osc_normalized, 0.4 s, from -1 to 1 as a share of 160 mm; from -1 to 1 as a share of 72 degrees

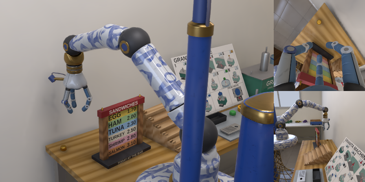R 611 104 198, 1 0 -100, 27 -96 0, 43, tips 0 -30 147, 25 15 147, -25 15 147. Base. Camera -671 797 865, 73 -56 -38, -61 -79 1

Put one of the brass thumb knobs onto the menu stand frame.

[0.195, 0.204, -0.450, -0.009, 0.006, 0.627, 0.39, 0.000, 0.000, 0.000, 0.000, 0.000, 0.000, 0.000, 0.000, 0.000, 0.000, 0.000, 0.000]
